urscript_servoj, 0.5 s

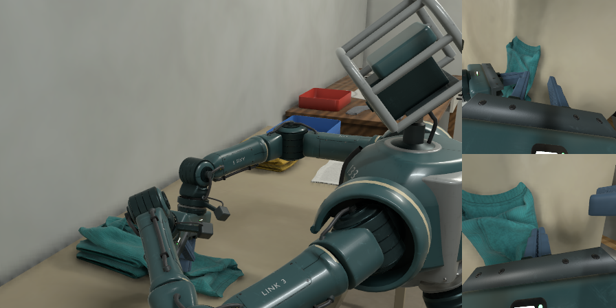R joints 89 8 -92 79 -84 72 -111, 472 87 56, -1 29 -96, -2 96 29, 2. L joints 58 56 -49 111 101 -83 -130, 425 167 105, 0 -56 -83, -1 83 -56, 38. Torso joints 280. Base. Camera -121 1066 676, 42 -86 -30, -90 -44 0
servoj([1.5550, 0.1339, -1.6108, 1.3828, -1.4729, 1.2525, -1.9318]) # right
rq_move(251) # right
servoj([1.0121, 0.9804, -0.8577, 1.9352, 1.7603, -1.4421, -2.2754]) # left
rq_move(168) # left
set_torso([0.280])
set_base([0.000, 0.000, 0.0000])

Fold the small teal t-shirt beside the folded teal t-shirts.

servoj([1.5436, 0.1636, -1.6169, 1.4028, -1.4800, 1.2430, -1.9428]) # right
rq_move(250) # right
